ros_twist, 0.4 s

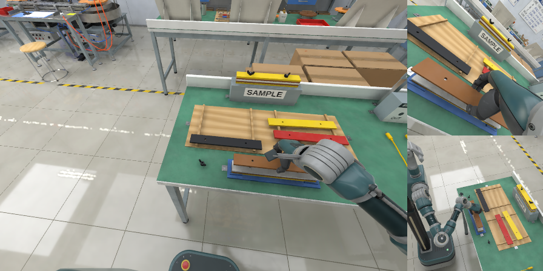R 446 -199 74, 0 0 -100, 100 3 0, 38, tips 15 20 124, 23 73 125, 6 73 125, -10 42 56, -22 41 51. Base. Camera 127 7 572, 62 10 -78, 16 -99 0

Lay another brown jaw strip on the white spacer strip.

twist: {linear: {x: 0.001, y: -0.004, z: -0.018}, angular: {x: 0.01, y: 0.06, z: 0.00}}
gripper: {position: 0.024}
thumb: {thumb_x: 0.000, thumb_y: 0.000, thumb_z: 0.000}
index: {index_x: 0.000, index_y: 0.000, index_z: 0.000}
middle: {middle_x: 0.000, middle_y: 0.000, middle_z: 0.000}
ring: {ring_x: 0.000, ring_y: 0.000, ring_z: 0.000}
little: {little_x: 0.000, little_y: 0.000, little_z: 0.000}
cmd_vel: {linear: {x: 0.000, y: 0.000}, angular: {z: 0.000}}
